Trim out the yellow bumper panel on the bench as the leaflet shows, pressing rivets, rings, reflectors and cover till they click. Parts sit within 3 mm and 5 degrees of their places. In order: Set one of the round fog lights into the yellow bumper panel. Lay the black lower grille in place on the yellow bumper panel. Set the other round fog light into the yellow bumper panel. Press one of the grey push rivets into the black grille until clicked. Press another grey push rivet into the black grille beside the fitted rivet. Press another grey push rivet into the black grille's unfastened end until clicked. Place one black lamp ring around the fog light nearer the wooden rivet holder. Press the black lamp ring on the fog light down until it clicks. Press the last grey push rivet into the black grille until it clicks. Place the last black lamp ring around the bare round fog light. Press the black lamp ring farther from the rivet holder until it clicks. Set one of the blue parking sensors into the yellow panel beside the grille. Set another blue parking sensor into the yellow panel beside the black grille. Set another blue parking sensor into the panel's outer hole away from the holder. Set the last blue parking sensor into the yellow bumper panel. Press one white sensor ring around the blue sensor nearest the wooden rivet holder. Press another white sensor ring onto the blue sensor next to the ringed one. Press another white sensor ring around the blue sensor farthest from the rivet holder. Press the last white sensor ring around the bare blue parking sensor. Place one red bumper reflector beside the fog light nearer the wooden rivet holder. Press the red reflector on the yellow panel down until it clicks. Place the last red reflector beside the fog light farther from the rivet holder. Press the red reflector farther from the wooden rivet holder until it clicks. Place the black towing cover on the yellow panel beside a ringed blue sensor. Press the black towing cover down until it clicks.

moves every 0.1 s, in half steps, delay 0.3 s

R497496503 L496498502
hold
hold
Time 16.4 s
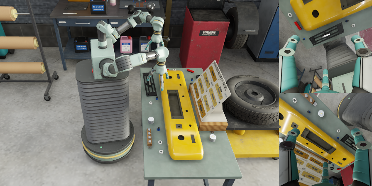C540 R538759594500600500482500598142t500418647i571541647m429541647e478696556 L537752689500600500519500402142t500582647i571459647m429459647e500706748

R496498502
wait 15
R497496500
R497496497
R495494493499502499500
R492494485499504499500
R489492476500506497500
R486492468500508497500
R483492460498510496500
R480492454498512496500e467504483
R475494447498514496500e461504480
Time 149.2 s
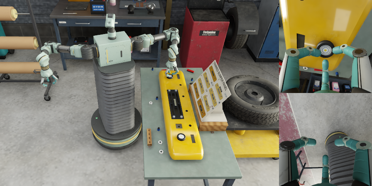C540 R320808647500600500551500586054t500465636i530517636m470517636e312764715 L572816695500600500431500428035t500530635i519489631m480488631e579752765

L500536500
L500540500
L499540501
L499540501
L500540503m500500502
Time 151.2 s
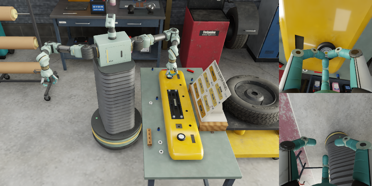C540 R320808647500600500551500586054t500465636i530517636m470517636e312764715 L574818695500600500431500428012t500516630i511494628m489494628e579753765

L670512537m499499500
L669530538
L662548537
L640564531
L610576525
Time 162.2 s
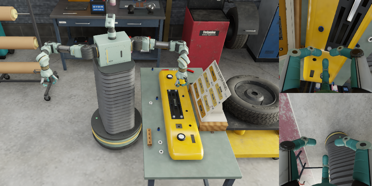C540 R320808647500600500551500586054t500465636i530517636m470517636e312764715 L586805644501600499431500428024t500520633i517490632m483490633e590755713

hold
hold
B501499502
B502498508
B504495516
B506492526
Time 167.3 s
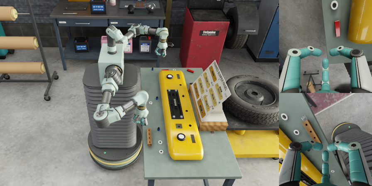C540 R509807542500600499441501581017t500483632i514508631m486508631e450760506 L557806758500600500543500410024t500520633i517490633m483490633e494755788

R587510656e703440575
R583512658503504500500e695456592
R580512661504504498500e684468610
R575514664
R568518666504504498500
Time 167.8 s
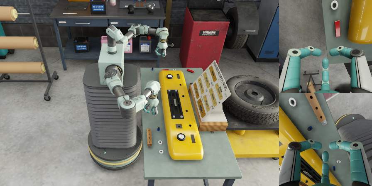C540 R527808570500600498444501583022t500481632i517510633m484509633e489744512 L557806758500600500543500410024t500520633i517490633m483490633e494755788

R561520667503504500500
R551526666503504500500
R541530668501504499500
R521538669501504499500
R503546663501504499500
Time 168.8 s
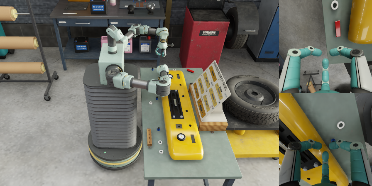C540 R546819632500600499448501585022t500481632i517510633m484509633e541747564 L557806759500600500543500410024t500520633i517490633m483490633e493755789

R494524500
hold
hold
hold
hold
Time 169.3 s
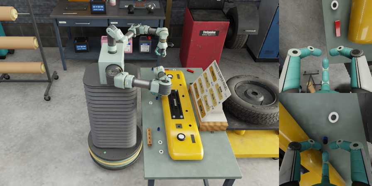C540 R541829640500600500448500586022t500481632i517510633m484509633e544754572 L557806759500600500543500410024t500520633i517490633m483490633e493755788

hold
hold
R500498494
hold
hold
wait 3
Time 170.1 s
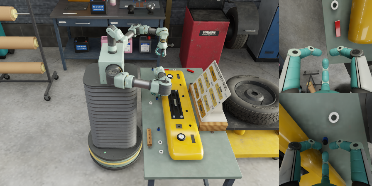C540 R542830640500600500448500586022t500481632i517510633m484509633e544754572 L557806759500600500543500410024t500520633i517490633m483490633e493755788

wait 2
R496520499
R496538499
R496546499
R497536497
R499520499
hold
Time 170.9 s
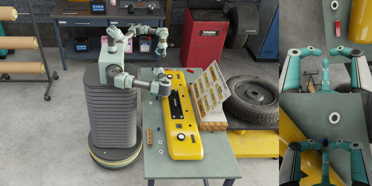C540 R541833640500600500448500585022t500481632i517510633m484509633e544755572 L557806759500600500543500410024t500520633i517490633m483490633e493755789

hold
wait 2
Rt500505500i496498500m505498500
hold
Rt500505500i496497500m505497500
Rt500504500i496497500m505497500
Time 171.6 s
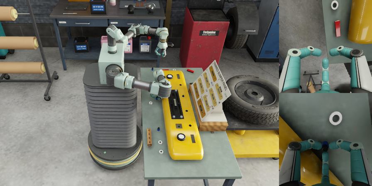C540 R541837640500600500448500586022t500481632i517510633m484509633e544759572 L557806759500600500543500410024t500520633i517490633m483490633e493755788

Rt500499500i496497500m500499500
Rt500502498i496498497m504497497
Rt500508493i488494490m512493489
Rt500512491i486492487m516491486
Rt500511493i487493489m515492488
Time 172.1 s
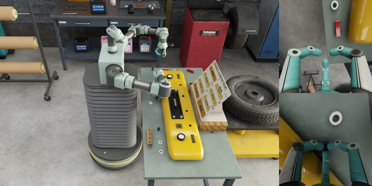C540 R541837640500600500448500586012t500486633i512507633m488507634e544759572 L557806759500600500543500410024t500520633i517490633m483490633e493755788

Rt500510494i487493490
hold
hold
R499492499
R499486499
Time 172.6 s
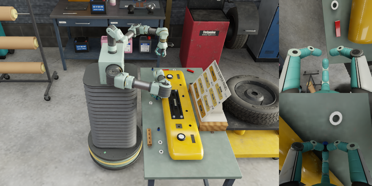C540 R541837640500600500448500586009t500487631i511506631m489506632e544759572 L557806759500600500543500410024t500520633i517490633m483490633e493755788

R499470499
R498452496
R502426491
R512406484
R537396460
R562398435
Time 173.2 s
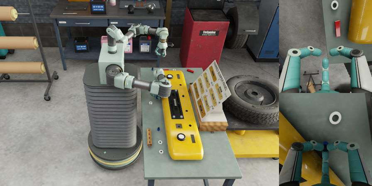C540 R542834640500600500448500585009t500487631i511506631m489506632e544757572 L557806759500600500543500410024t500520633i517490633m483490633e493755788

R588412410
R602428395
R610446386
R614460382
R615472380
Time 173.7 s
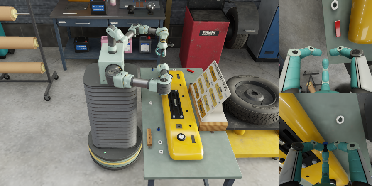C540 R549816632500600500448500586009t500487631i511506631m489506632e541745563 L557806759500600500543500410024t500520633i517490633m483490633e493755789

R617482379
R617490379
R615498380
R606506391
R589512406t500511493i485491488m516490487
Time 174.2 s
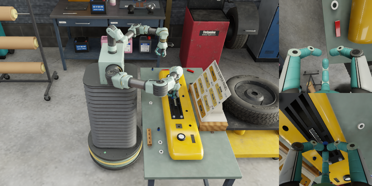C540 R571809611500600500448500586009t500487631i511506631m489506632e534739552 L557806759500600500543500410024t500520633i517490633m483490633e493755789

R568520429t500513492i483490486m518489485
R546522450t500514490i482489483m520488482
R526518469t500511493i485491488m516491487
Rt500510494i487492490m514491489
hold
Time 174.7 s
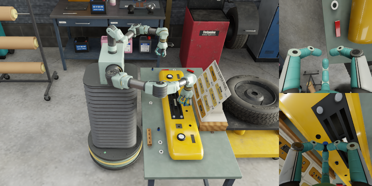C540 R591810592499600500448499586009t500487631i511506632m489506632e534741551 L557806759500600500543500410024t500520633i517490633m483490633e493755789

Ri487492489
hold
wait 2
R497498500
R499498501
hold
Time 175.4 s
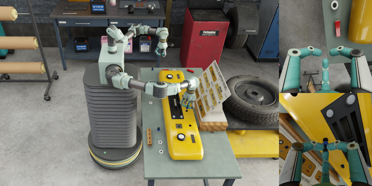C540 R595812588500600500448500586009t500487632i511506632m489506632e535743552 L557806759500600500543500410024t500520633i517490633m483490633e493755789

hold
R497498500
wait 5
R497514497
R499528499
R499538499
R497536500
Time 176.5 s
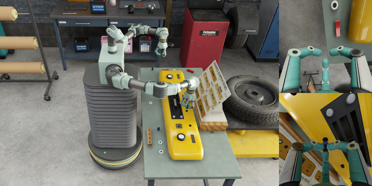C540 R595813588500600500448500585009t500487632i511506632m489506632e535743552 L557806759500600500543500410024t500520633i517490633m483490633e493755789

R497532500
R496528499
R496520499
hold
Rt500511492i485491488m516490486
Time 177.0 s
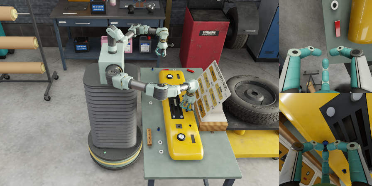C540 R595819589500600500448500586009t500487632i511506632m489506632e535746552 L557806759500600500543500410024t500520633i517490633m483490633e493755789

Rt500513491i483490486m518489484
Rt500514490i482489484m520488482
hold
R497506497
R497514497
R497524497
R497534497
R497538497
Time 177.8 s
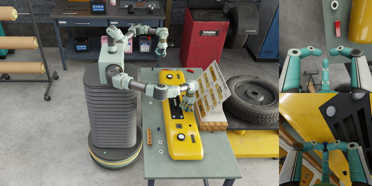C540 R595820589500600500448500586009t500487631i511506631m489506632e535747552 L557806759500600500543500410024t500520633i517490633m483490633e493755789

R497536497
R497526497
R497512497
R497504497i481490484
R497500497
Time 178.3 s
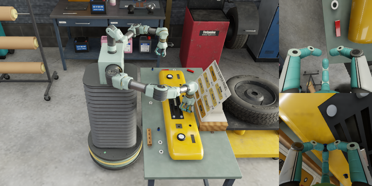C540 R595824589501600500448500586009t500487631i511506631m489506632e536750552 L557806759500600500543500410024t500520633i517490633m483490633e493755788

R497498497
hold
hold
hold
R497498497t500508495i489494492m511494492 L483492489t500503500i503498500m497498500
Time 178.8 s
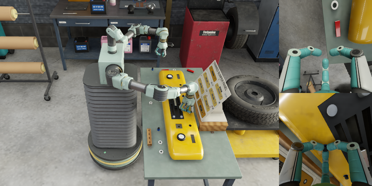C540 R595824589500600500448500585009t500487631i511506631m489506632e536750552 L557806759500600500543500410024t500520633i517490633m483490633e494755788

R497494497t500500499i499500500m501500500 L467490480
R497478497t500498500i501501500m499501500 L439500466m497498500
R491460495t500497500i502501500m498501500 L417520454
R471446481t500496500i503502500m497501500 L406556446
R442444466t500492500i507504500m493504500 L407588447
R408456443i507504500m493504500 L423608457
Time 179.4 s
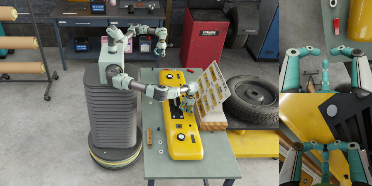C540 R595824589500600500448500585012t500486632i512507632m488507633e536749552 L554805757500600500543500410030t500523633i520489633m481489633e491755789

R382470427t500495501 L445612468
R365486417i503502501m497502500 L468596482
R356498411501500501500t500499501 L483576489
R353510411 L491548495
R355518413
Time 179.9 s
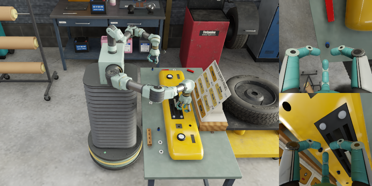C540 R585815582501600500448501586027t500478632i519510632m481511632e528743541 L539821748500600500543500410031t500523633i520488633m480488633e483760792

R356532414e375522415 L499508499
R363544418
R381556429
R404562445
R435564462
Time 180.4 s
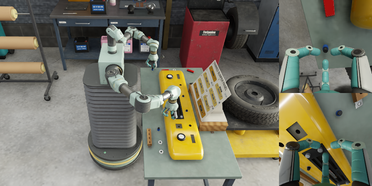C540 R558817565500600500448500586030t500477633i520511633m480512632e504745520 L537831747500600500543500410031t500523633i520488633m480488633e483763792

R461556478
R480540490
hold
hold
hold
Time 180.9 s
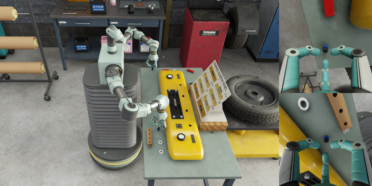C540 R541828554500600500448500586030t500477633i520511633m480512632e488751511 L537831747500600500543500410031t500523633i520488633m480488633e483764792

hold
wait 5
L497516500t500494500i495503500m505503500
L497530500
L497536500t500494500
L499528501t500496500i495503500m505503500
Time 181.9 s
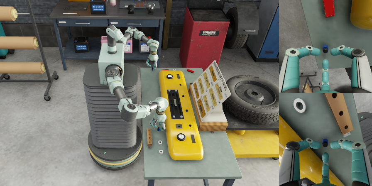C540 R540831554500600500448500586030t500477633i520511633m480512632e487752511 L537831747500600500543500410031t500523633i520488633m480488633e483764792

L499516501t500496500i495503500m505503500
Lt500496500
Lt500496499i495503499m505503499
Lt500498498i496502497m504503497
Lt500492494i488507491m512507491
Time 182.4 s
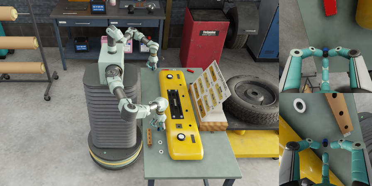C540 R540831554500600500448500586030t500477633i520511633m480512632e487752511 L537836747500600500543500410015t500515633i513492633m487492633e483766792

Lt500487489i482511483m518511483
Lt500485488i480512481m520511481
Lt500486489i481511482
Lm520511482
hold
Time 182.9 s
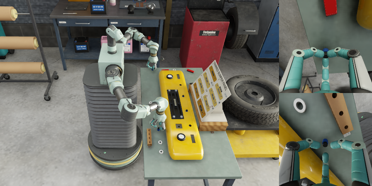C540 R540831554500600500448500586030t500477633i520511633m480512632e487752511 L537837747500600500543500410009t500513632i511494632m489494632e483766792

hold
L497492500
L497486500
L499468499
L503452494
L515428478
L528412458
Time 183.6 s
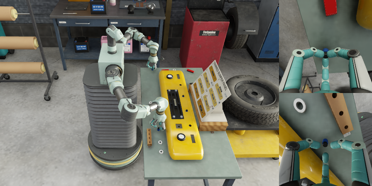C540 R540831554500600500448500586030t500477633i520511633m480512632e487752511 L537836747500600500543500410009t500513632i511494632m489494632e483765792

L551406427
L568408402
L583422380
L591434369
L595448361
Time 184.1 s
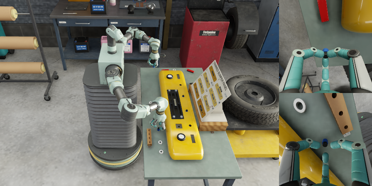C540 R540831554500600500448500586030t500477633i520511633m480512632e487752511 L540824742500600500543500410009t500513632i511494632m489494632e488763790

L596458360
L597466359
L599474357
L599480357
L600486356
